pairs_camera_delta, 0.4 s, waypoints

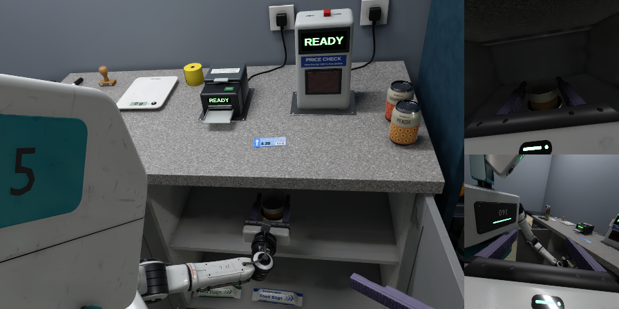R 128 216 499, -73 -28 63, 65 -56 51, 128. L 130 139 1236, 22 -60 77, 97 3 -25, 78. Camera 1553, -13 -78 -61

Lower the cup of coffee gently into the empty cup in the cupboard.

R: position x=+0 y=+0 z=+0 | L: position x=+2 y=+16 z=+12 rotation rx=-0.1 ry=+0.0 rz=+0.0 grip=-1
